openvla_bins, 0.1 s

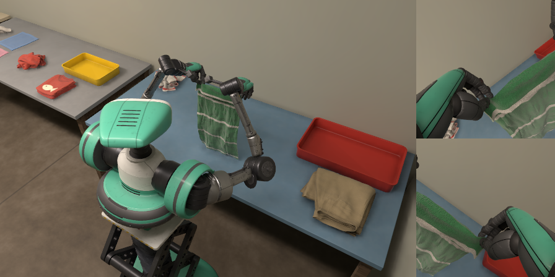R 132 -180 1407, 10 49 86, 43 -80 41, 0, tips 15 45 122, 22 56 126, 4 52 125, -12 47 122, -27 49 109. L -35 -250 1490, 27 57 77, -62 72 -31, 0, tips 14 -50 120, 24 -57 126, 4 -60 127, -13 -50 122, -27 -52 109. Base. Camera 1296, -3 -73 -68

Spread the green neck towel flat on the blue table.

127 129 127 130 129 127 0 128 128 128 128 128 128 128 128 128 128 128 128 128 128 128 127 128 128 130 127 127 0 128 128 128 128 128 128 128 128 128 128 128 128 128 128 128 128 128 128
